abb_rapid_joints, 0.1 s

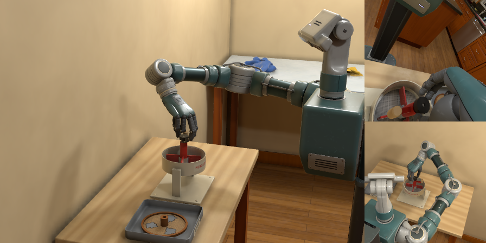R joints 95 9 -81 64 128 -106 -95, 494 74 190, -1 2 -100, -93 36 1, 31, tips 15 24 124, 23 70 125, 6 70 125, -10 40 66, -22 39 60. Torso joints 571. Base. Camera -152 1510 826, 39 -85 -35, -91 -41 0
MoveAbsJ [95.0,9.0,-80.8,63.6,128.3,-106.4,-94.8], vmax, fine, tool0;
g_MoveTo 31.5;
Set_thumb [14.6,23.7,124.2];
Set_index [23.5,70.4,125.5];
Set_middle [6.4,70.0,125.2];
Set_ring [-10.1,40.2,65.7];
Set_little [-21.7,39.5,59.6];
Set_torso [571.3];
Set_base [0.0,0.0,0.0];

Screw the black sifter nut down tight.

MoveAbsJ [100.6,2.4,-90.7,57.2,131.4,-114.8,-117.2], vmax, fine, tool0;
g_MoveTo 31.2;
Set_thumb [14.7,24.7,124.2];
Set_index [23.5,68.9,125.5];
Set_middle [6.4,69.3,125.2];
Set_ring [-10.4,40.5,65.8];
Set_little [-21.1,39.5,59.0];
Set_base [0.0,-0.1,0.0];
